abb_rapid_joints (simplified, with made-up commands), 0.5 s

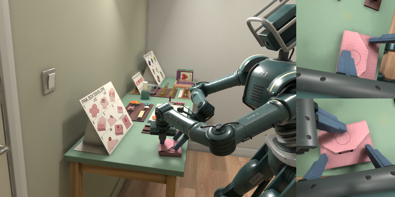R joints 63 17 -90 111 -152 93 92, 437 -2 41, 57 0 -82, 0 -100 0, 92. L joints 64 24 -74 83 -96 67 -39, 501 -2 44, 0 -50 -86, -100 1 -1, 0. Torso joints 372. Base. Camera 502 1166 597, 6 -96 -29, -100 -7 4
T_ROB_R: MoveAbsJ [63.2,17.4,-90.1,111.4,-151.6,93.5,91.8], v10, fine, tool0;
T_ROB_R: g_MoveTo 91.9;
T_ROB_L: MoveAbsJ [63.7,24.0,-73.6,82.7,-96.0,67.3,-39.2], v10, fine, tool0;
T_ROB_L: g_MoveTo 0.0;
Set_torso [372.2];
Set_base [0.0,0.0,0.0];

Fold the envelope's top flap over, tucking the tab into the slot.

T_ROB_R: MoveAbsJ [63.2,17.4,-90.0,111.3,-151.5,93.4,91.6], v10, fine, tool0;
T_ROB_L: MoveAbsJ [63.2,23.9,-73.8,82.1,-96.2,66.7,-39.6], v10, fine, tool0;
T_ROB_L: g_MoveTo 0.5;
Set_base [-0.1,0.0,0.0];
